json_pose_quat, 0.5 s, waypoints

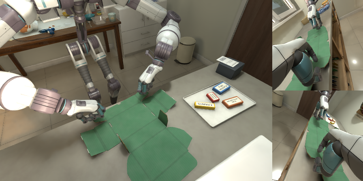R 609 -235 814, 4 11 -99, 29 95 11, 9, tips 23 36 134, 26 76 136, 9 54 93. L 610 79 813, 5 -12 -99, -31 94 -13, 9, tips 23 -36 135, 26 -77 136, 8 -54 93. Base. Camera 1101 -300 1420, -61 39 -69, 58 82 -5
{"right": {"position": [0.609, -0.235, 0.814], "rotation": [0.014, 0.150, 0.987, 0.056], "gripper": 0.009, "thumb": [0.023, 0.036, 0.134], "index": [0.026, 0.076, 0.136], "middle": [0.009, 0.054, 0.093]}, "left": {"position": [0.610, 0.079, 0.813], "rotation": [0.014, -0.158, 0.985, -0.062], "gripper": 0.009, "thumb": [0.023, -0.036, 0.135], "index": [0.026, -0.077, 0.136], "middle": [0.008, -0.054, 0.093]}, "base": [0.000, 0.000, 0.000]}

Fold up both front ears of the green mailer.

{"right": {"position": [0.609, -0.180, 0.840], "rotation": [0.013, 0.150, 0.987, 0.058], "gripper": 0.000, "thumb": [0.025, 0.044, 0.131], "index": [0.026, 0.077, 0.136], "middle": [0.009, 0.054, 0.094]}, "left": {"position": [0.610, 0.024, 0.840], "rotation": [0.013, -0.159, 0.985, -0.063], "gripper": 0.001, "thumb": [0.026, -0.044, 0.131], "index": [0.027, -0.077, 0.135]}}
